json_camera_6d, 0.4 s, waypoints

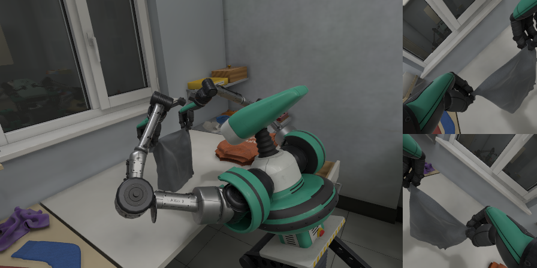R -66 -22 1118, -2 95 32, -85 -18 50, 0, tips 15 48 121, 21 56 126, 4 51 124, -12 48 122, -28 50 109. L -187 38 976, 3 92 40, 69 26 -67, 0, tips 15 -49 121, 22 -58 126, 4 -50 124, -13 -49 122, -28 -51 110. Base. Camera 1442, -9 -93 -35
{"right": {"position": [-0.066, -0.022, 1.118], "rotation": [-0.529, 0.261, -0.808, -0.849, -0.180, 0.497], "gripper": 0.000, "thumb": [0.015, 0.048, 0.121], "index": [0.021, 0.056, 0.126], "middle": [0.004, 0.051, 0.124], "ring": [-0.012, 0.048, 0.122], "little": [-0.028, 0.050, 0.109]}, "left": {"position": [-0.187, 0.038, 0.976], "rotation": [0.721, -0.297, 0.626, 0.692, 0.264, -0.672], "gripper": 0.000, "thumb": [0.015, -0.049, 0.121], "index": [0.022, -0.058, 0.126], "middle": [0.004, -0.050, 0.124], "ring": [-0.013, -0.049, 0.122], "little": [-0.028, -0.051, 0.110]}, "base": [0.000, 0.000, 0.000]}

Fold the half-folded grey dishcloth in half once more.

{"right": {"position": [-0.066, -0.022, 1.117], "rotation": [-0.528, 0.261, -0.808, -0.849, -0.180, 0.497], "gripper": 0.000, "thumb": [0.019, 0.067, 0.111], "index": [0.020, 0.038, 0.119], "middle": [0.004, 0.046, 0.122], "ring": [-0.012, 0.048, 0.122], "little": [-0.028, 0.050, 0.109]}, "left": {"position": [-0.191, 0.041, 0.971], "rotation": [0.721, -0.297, 0.626, 0.692, 0.263, -0.672], "gripper": 0.000, "thumb": [0.015, -0.044, 0.123], "index": [0.021, -0.053, 0.125], "middle": [0.004, -0.052, 0.125], "ring": [-0.013, -0.049, 0.122], "little": [-0.028, -0.051, 0.110]}, "base": [0.000, 0.000, 0.000]}
